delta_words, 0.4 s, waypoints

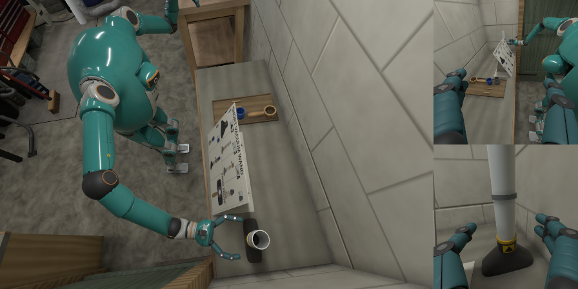R 8 761 8, 99 2 -14, -14 0 -99, 101, tips 0 -60 146, 12 58 147, -12 58 147. L -203 501 950, 25 32 -91, -97 11 -22, 126, tips 0 75 145, 12 -74 147, -12 -74 147. Base. Camera 1697, -8 89 44, 100 8 0

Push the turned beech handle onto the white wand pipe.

R left 18 up 152 away 28 tipaway 3 ccw 4 tipleft 14 open 1t500500500i500500500m500500500 L right 0 B500500500
